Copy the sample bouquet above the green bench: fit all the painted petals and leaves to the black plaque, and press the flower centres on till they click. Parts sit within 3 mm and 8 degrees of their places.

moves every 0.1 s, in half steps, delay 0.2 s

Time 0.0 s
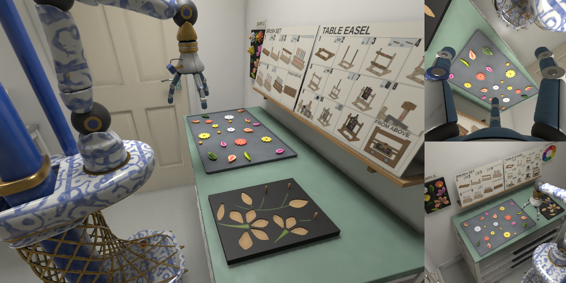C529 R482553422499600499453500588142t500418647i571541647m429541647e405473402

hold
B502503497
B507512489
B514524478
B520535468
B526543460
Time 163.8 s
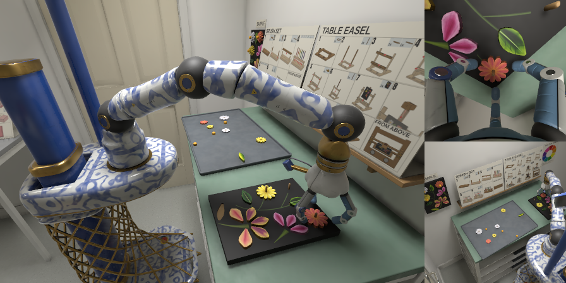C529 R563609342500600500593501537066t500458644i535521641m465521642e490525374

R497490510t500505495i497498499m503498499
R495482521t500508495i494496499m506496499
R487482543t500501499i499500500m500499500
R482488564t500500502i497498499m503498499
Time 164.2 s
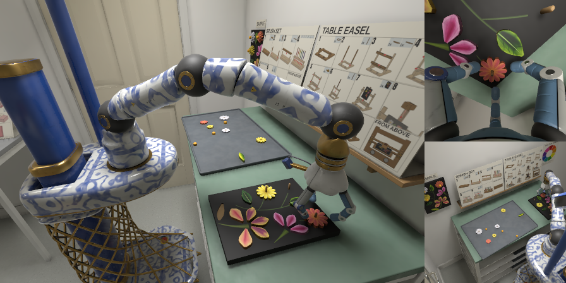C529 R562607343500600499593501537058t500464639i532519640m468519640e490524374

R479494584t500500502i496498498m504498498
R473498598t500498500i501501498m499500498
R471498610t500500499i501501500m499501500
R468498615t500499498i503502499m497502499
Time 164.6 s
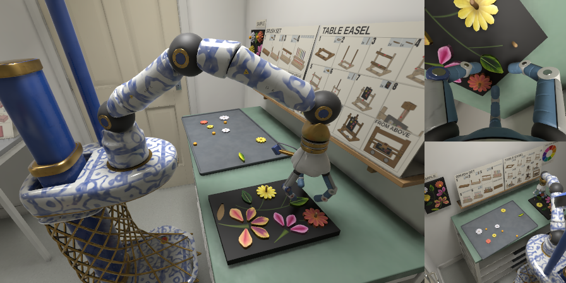C529 R558605359500600499593500537051t500465640i528516639m472517639e487513381

R468500615
R469500617
R467498618i501500500m499500500
R467498618
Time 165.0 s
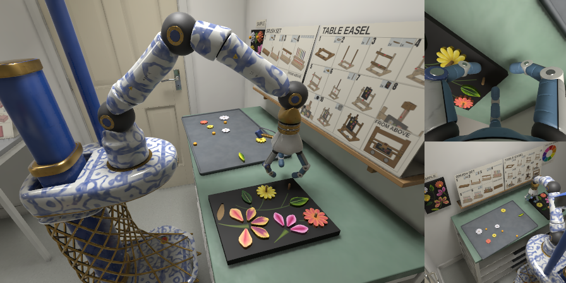C529 R551605384500600499593500537056t500464638i531518638m469518638e482502393

R469500617
R469500617
R469500617
R467498618
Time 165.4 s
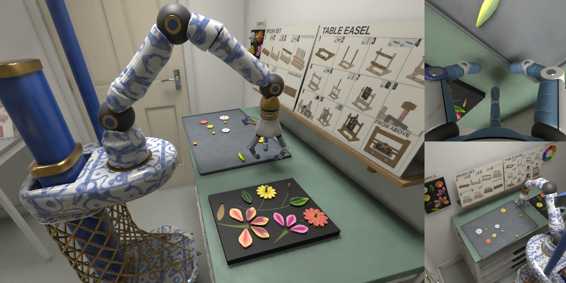C529 R544605410500600499593500537056t500464638i531518638m469518638e477496405

R467500618
R469500617
R469500617
R467500618
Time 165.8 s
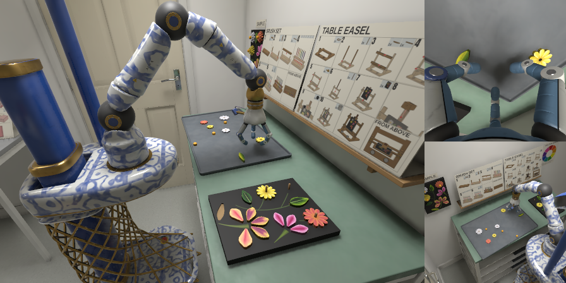C529 R537605436500600499593500537056t500464638i531518638m469518638e474494417

R467500618
R467498618
R467498618
R467500618503498501500
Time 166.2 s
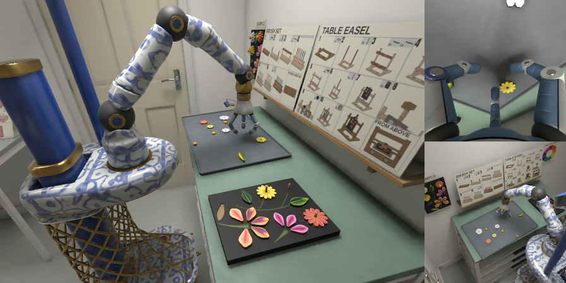C529 R530605461500600498593501537056t500464638i531518638m469518638e471495428

R468500615
R468500615
R469498612
R470498608
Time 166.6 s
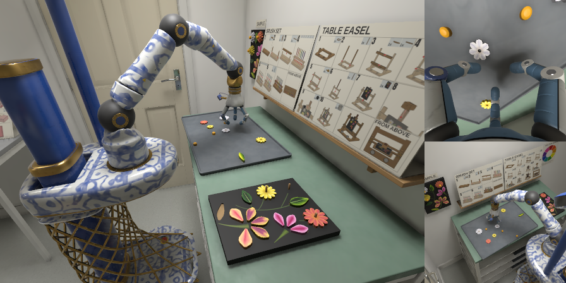C529 R523605487499600499593501537056t500464638i531518638m469518638e470499441

R472500597
R475500587
R479502573
R483504561
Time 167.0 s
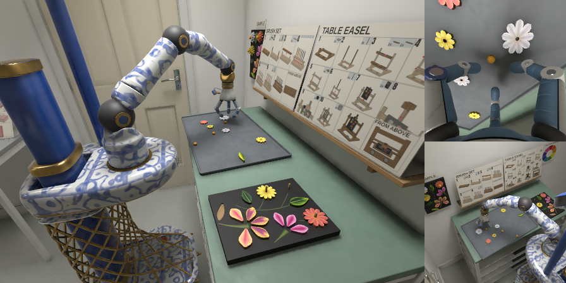C529 R516605510499600499593501537056t500464638i531518638m469518638e468507453

R489506546
R491508535
R495508521
R497506510
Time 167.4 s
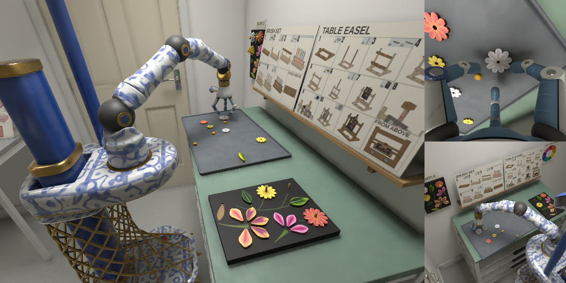C529 R513606522500600499593501537056t500464638i531518638m469518638e467515461

R499506503
R500504500
R502502499
hold
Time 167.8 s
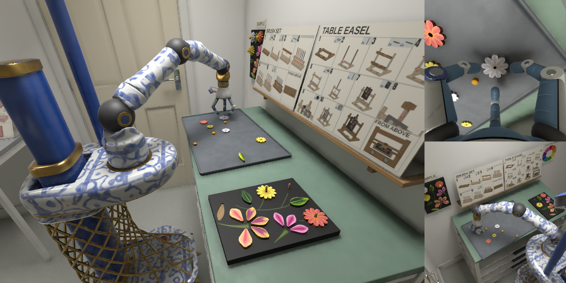C529 R512608525500600499593501537056t500464638i531518638m469518638e467517463

hold
hold
R499510498
R501520497
R501526497
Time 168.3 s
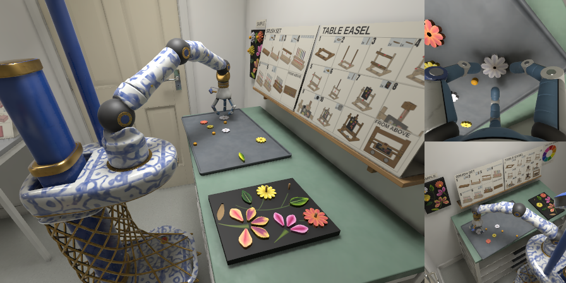C529 R512608525500600499593500537056t500464638i531518638m469518638e467517463

R501526497
R502524499
R500520500
R500512500
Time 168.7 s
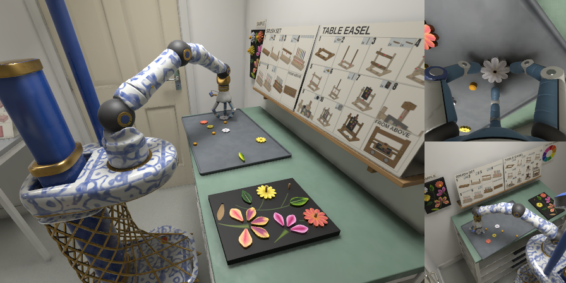C529 R513613524500600499593501537056t500464638i531518638m469518638e468519463

hold
hold
R500504500t500504496i496498495m504498495
R500506500t500505495
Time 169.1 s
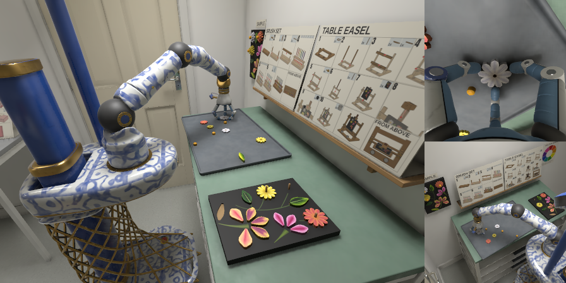C529 R513616524500600499593500537056t500464638i531518638m469518638e468520464

R500508500i496498496m504498496
R500506500t500503499i497498499m503498499
R500504500t500507500i488493496m512493496
Rt500514497i480489490m520489490
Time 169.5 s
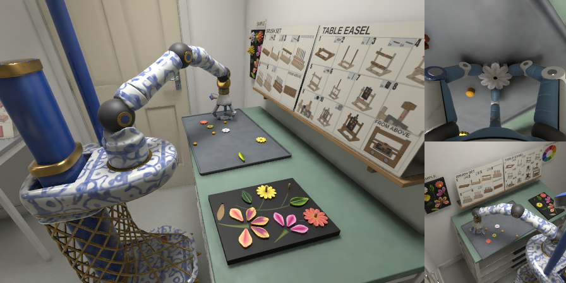C529 R513617524500600499593500537049t500468633i528517633m472516633e468521464

Rt500516495i479488488m522488488
hold
R500506500
hold
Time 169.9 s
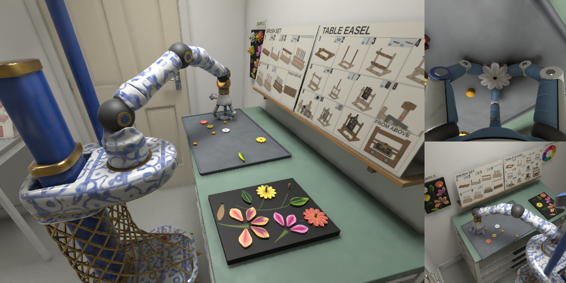C529 R513617524499600499593501537047t500468635i527516633m473516634e469521464

hold
R501490497500500500500
R502472495
R505450483
R507442466500498500500
R516452437500494500500
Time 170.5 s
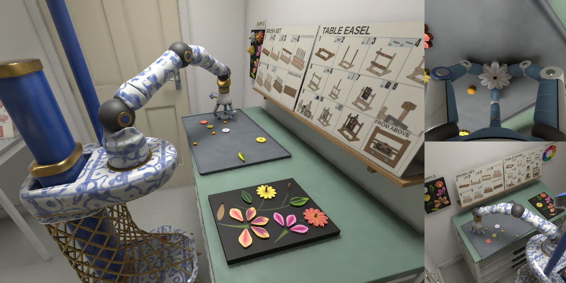C529 R513614524499600499593501537047t500469635i527516634m473516634e468520463

R525468409500494500500
R529484390500494500500
R531494383498492501500
R532500381498492501500t500516492
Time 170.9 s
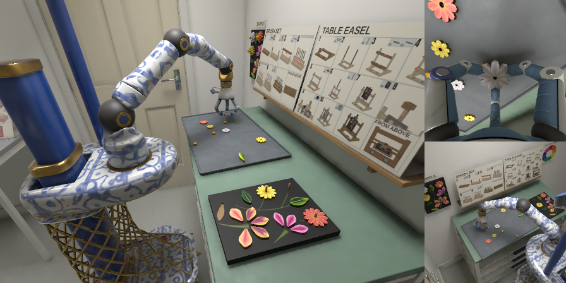C529 R516605511500600500591500540047t500469636i527516634m473516634e468508454

R532500381498492501500
R532500381498492501500
R534500380498492501500
R532500381498492501500
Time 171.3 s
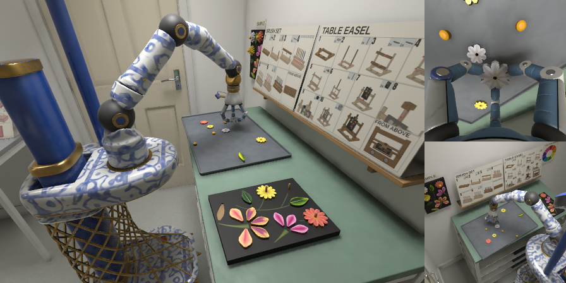C529 R523604485500600500589500546047t500469636i527516634m473516634e469498440

R532498381498492501500
R532498381498492501500
R532500379498492501500
R532500381500492500500
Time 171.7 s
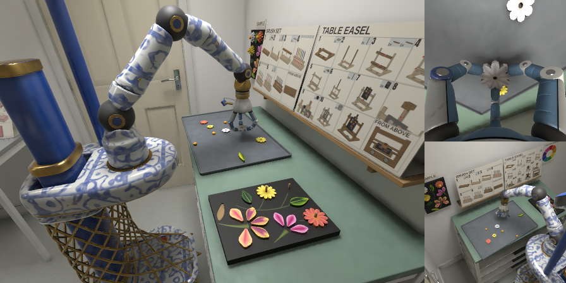C529 R530604458499600500586501551047t500469636i527516634m473516634e471494427

R532500381499492498500
R532500381497492499500
R532500381498492501500
R532500381500492500500
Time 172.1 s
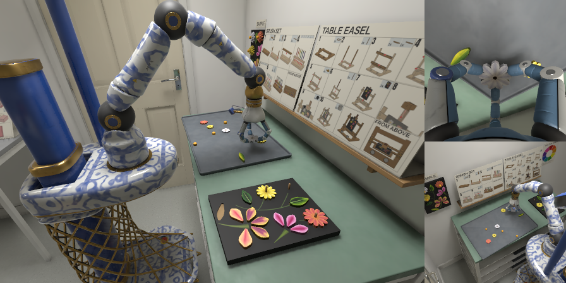C529 R538604432500600500582500557047t500469636i527516634m473516634e473493414

R530500381500492500500
R531498383497494499500
R531498388497494499500
R528500399500494500500
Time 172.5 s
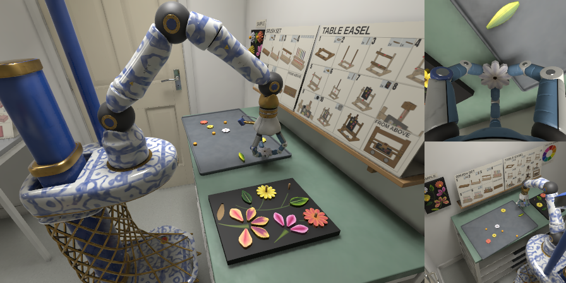C529 R544604405499600500578501562047t500469636i527516634m473516634e477496402

R525500409500494500500t500517491i479488489m521487488
R519502421497494499500
R517502435497496499500
R514504450499498498500
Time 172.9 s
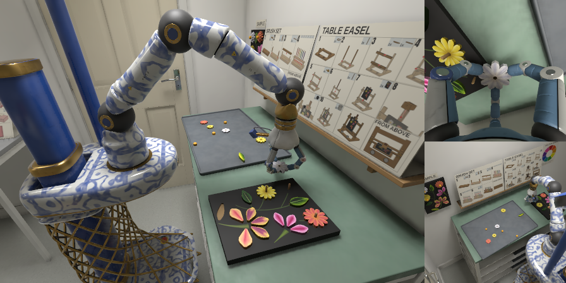C529 R551604383499600500575501566047t500469635i527516634m473516634e480501392

R510508463499498498500
R505508477
R503508490
R501506497
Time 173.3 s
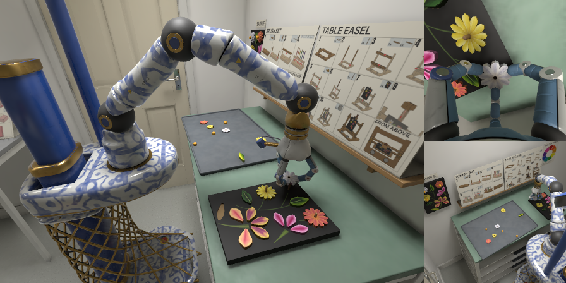C529 R554605371499600499574501568047t500469635i527516634m473516634e483505386

R500504500
R500502500
R500502500
hold
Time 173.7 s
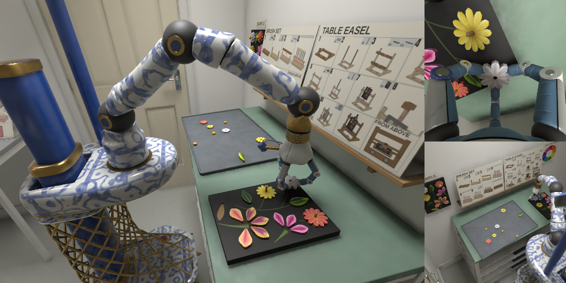C529 R554607370500600499574501568047t500469635i527516634m473516634e483506386

hold
hold
R500502500500498500500
R499506503502498499500
R499508503
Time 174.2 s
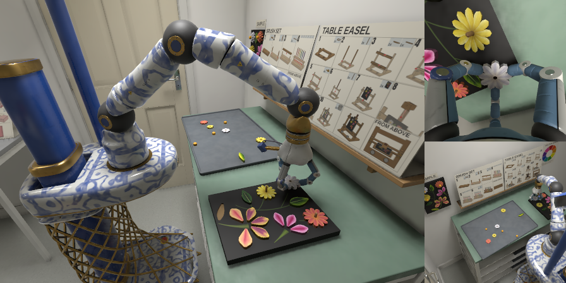C529 R554607370500600499574501568047t500469635i527516634m473516634e483506386

R498508501
R500506500
R500506500
hold
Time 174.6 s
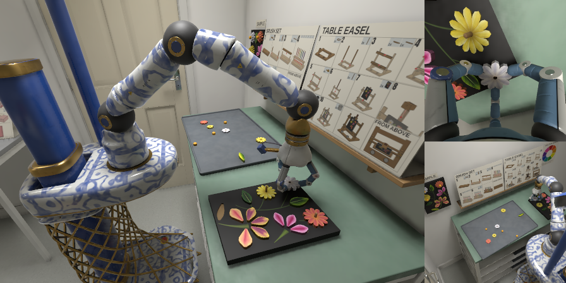C529 R554609370500600500573500568047t500469635i527516634m473516634e483507385

R500502500
hold
hold
hold
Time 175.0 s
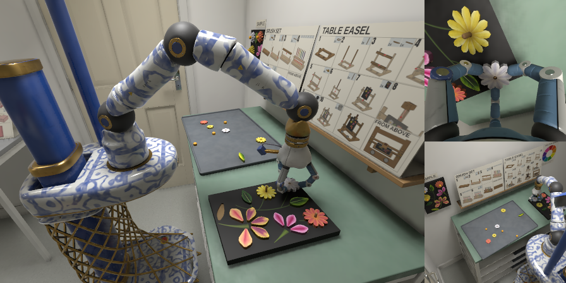C529 R554610370500600500573500568047t500469635i527516634m473516634e484507385

R499508498
R499516498
R500518500
R500514500
R500508500t500518490m521488488
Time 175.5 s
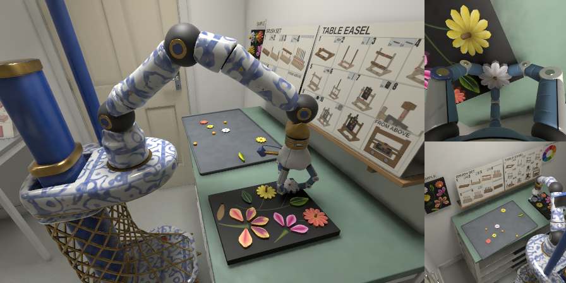C529 R554611370500600500573500568047t500469635i527516634m473516634e484508385

hold
hold
R500500500t500509495i489493495m511493495
R500496500t500499500i499500500m500499500
R500494500t500499501i501500501m499500501
